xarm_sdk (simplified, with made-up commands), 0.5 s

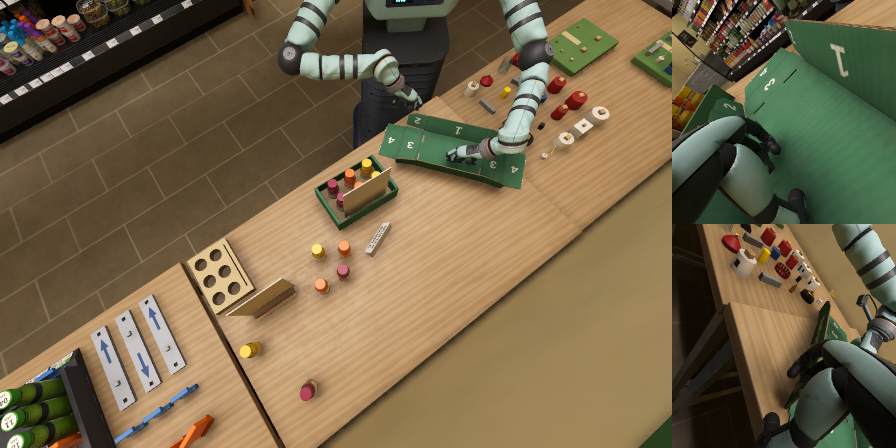R 355 -15 40, -1 0 -100, 34 94 0, 28, tips 12 11 91, 13 68 92, 5 37 63. L 560 159 1, 1 0 -100, 20 98 0, 28, tips 13 -11 91, 13 -67 91, 5 -36 62. Base. Camera 1104 -210 956, -32 -6 -95, 0 100 -6
right.set_servo_cartesian([354.5, -14.7, 40.3, -179.9, -0.3, 160.2])
right.set_gripper_position(299)
right.move_thumb(12.5, 11.2, 90.9)
right.move_index(12.9, 67.6, 91.6)
right.move_middle(5.2, 36.7, 62.6)
left.set_servo_cartesian([559.6, 159.2, 0.9, -179.9, 0.4, 168.6])
left.set_gripper_position(295)
left.move_thumb(12.8, -11.0, 90.7)
left.move_index(13.1, -66.8, 91.2)
left.move_middle(5.0, -36.3, 62.1)
base.move(0.0, 0.0, 0.0)

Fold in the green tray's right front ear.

right.set_servo_cartesian([412.2, -28.3, 39.4, -180.0, -0.2, 160.2])
right.set_gripper_position(303)
right.move_index(12.9, 68.2, 91.5)
right.move_middle(5.3, 36.7, 62.7)
left.set_servo_cartesian([559.3, 159.6, -9.0, -179.8, 0.0, 169.0])
left.set_gripper_position(326)
left.move_thumb(14.5, -9.9, 91.4)
left.move_index(11.0, -71.8, 92.2)
left.move_middle(5.0, -36.4, 62.0)
base.move(0.0, -0.1, 0.0)
